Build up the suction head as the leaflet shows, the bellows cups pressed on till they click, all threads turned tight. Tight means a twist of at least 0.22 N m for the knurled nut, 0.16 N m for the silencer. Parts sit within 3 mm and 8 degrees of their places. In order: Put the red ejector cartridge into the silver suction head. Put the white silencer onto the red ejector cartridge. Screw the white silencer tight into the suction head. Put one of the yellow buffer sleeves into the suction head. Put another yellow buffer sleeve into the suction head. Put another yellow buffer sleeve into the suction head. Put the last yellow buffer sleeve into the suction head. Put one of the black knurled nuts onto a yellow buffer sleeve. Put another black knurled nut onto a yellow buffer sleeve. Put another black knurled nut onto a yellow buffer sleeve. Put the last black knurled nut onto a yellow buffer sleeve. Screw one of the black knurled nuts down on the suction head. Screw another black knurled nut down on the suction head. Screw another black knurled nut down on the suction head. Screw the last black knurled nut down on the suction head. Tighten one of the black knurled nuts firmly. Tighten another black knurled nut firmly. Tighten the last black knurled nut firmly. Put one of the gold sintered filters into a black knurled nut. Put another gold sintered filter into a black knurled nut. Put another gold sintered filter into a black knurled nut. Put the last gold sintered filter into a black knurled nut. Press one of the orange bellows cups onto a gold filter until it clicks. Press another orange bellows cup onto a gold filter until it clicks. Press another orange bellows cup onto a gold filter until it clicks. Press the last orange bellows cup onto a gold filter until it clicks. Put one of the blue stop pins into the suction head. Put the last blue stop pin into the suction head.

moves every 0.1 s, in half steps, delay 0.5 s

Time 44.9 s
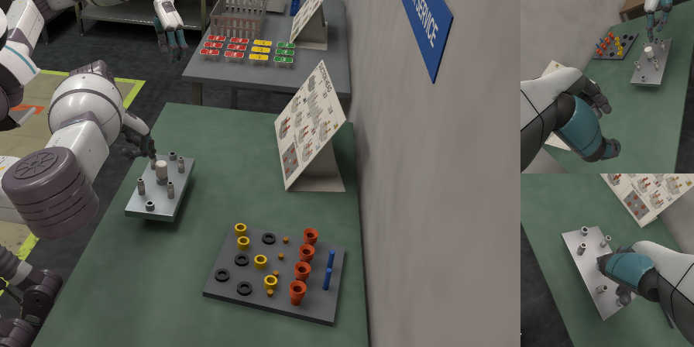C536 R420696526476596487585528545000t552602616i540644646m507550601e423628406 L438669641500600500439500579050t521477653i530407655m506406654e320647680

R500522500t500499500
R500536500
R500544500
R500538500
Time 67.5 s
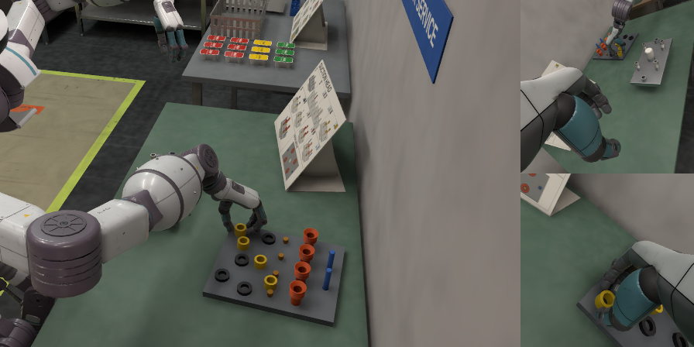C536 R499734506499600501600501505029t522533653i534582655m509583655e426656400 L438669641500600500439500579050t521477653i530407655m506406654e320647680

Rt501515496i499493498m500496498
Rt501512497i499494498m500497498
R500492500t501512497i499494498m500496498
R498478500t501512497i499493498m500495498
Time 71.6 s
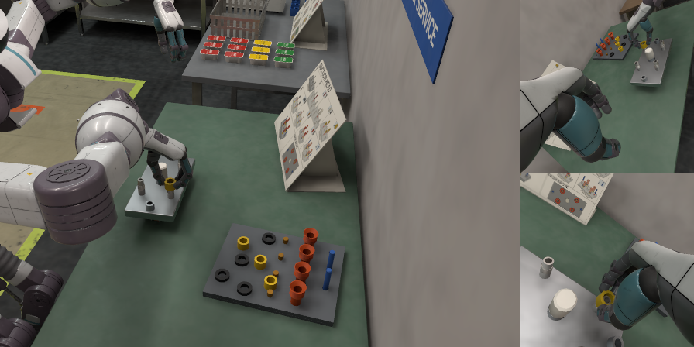C536 R450713527500600500600500496021t522537653i534577655m509579654e429638413 L438669641500600500439500579050t521477653i530407655m506406654e320647680

R500510500
R500520500
R500528500e504512506
R500528500e504510504 Le500500500
R500524500e504512504
R498524500e504514502 Le502508500
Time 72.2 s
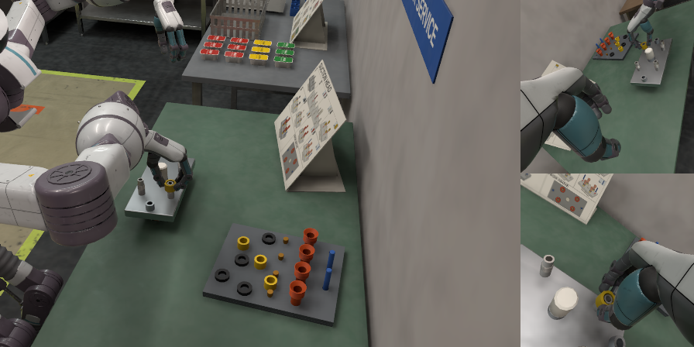C536 R450714527500600500600500496021t522537653i534577655m509579654e429639413 L438669641500600500439500579050t521477653i530407655m506406654e320647680

hold
Rt502516495m499492497
R500502500
hold
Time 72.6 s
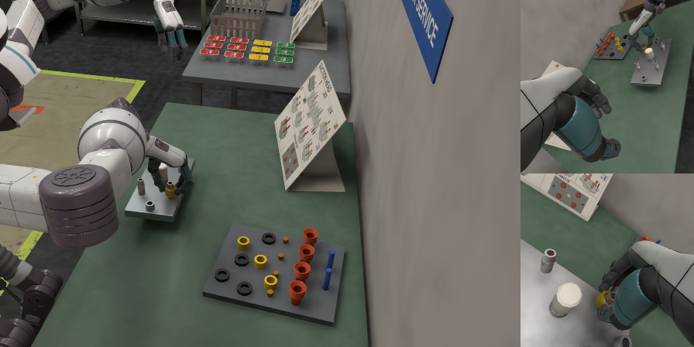C536 R450719527500600500600500496021t522537653i534577655m509579654e430641414 L438669641500600500439500579050t521477653i530407655m506406654e320647680

hold
Rt501508498i499496499m500496499
R500500498t500500501i500499500m501500500
Rt500499500i500501500m500501500
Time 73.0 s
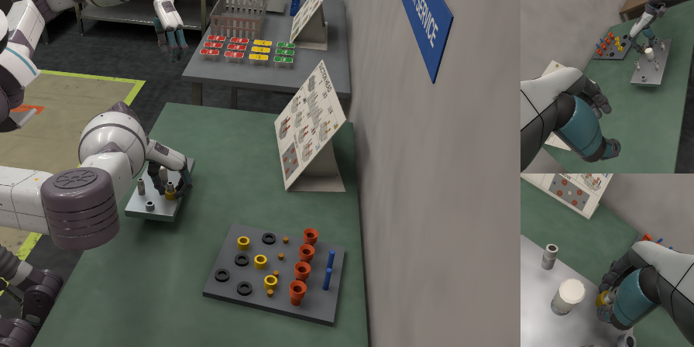C536 R450721527500600500600500496021t522537653i534577655m509579654e430643414 L438669641500600500439500579050t521477653i530407655m506406654e320648680

Rm500501500
Rt500500499i500501500m500501500
R500498500t500499500i500501500m500502500
R500486500t500495500i500506500m500506500
R500468500t500490500i500513499m500511500
R500440500t500491500
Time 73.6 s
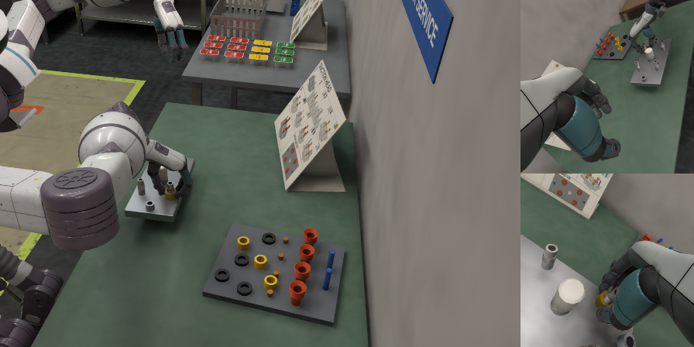C536 R450721527500600500600500496024t522534653i534578655m509580654e430643414 L438669641500600500439500579050t521477653i530407655m506406654e320648680

R506424498t500496500i500507500m501505500e486452492
R530436482
R558462462500498500500
R580496446i500499500
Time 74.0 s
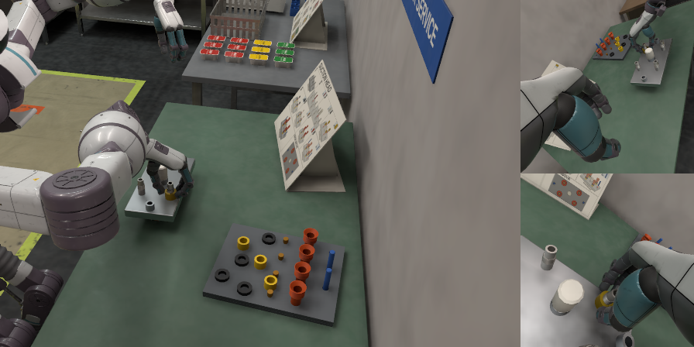C536 R450719526500600500600500496030t521532653i534581655m508584654e430643414 L438669641500600500439500579050t521477653i530407655m506406654e320648680

R590518438500496500500e478524446
R594532438500496500500e478524446
R594532440500494500500e480524454
R592532440e482532456
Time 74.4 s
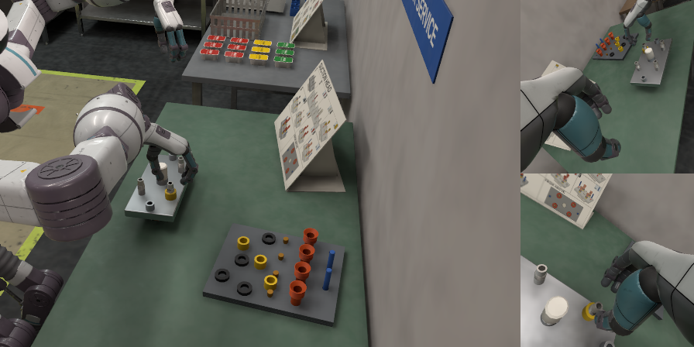C536 R453707524500600500600500496045t521526653i534591654m509591654e428635412 L437669641500600500439500579050t521477653i530407655m506406654e320648680

R594532438500496498500e484532462
R594536438500496498500e488530468
R592532440502496498500e488522476
R580534448502496498500
